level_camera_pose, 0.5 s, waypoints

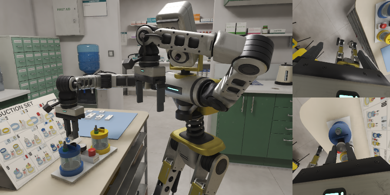R -304 354 783, 0 100 0, -89 0 46, 28. L 8 188 651, 0 100 0, -53 0 85, 110. Base. Camera 520, 0 25 97, 100 1 0
R424589446500600500411500546028 L502547413500600500447500585110 B500500500

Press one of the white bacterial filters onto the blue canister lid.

R423592446499600500411500546000
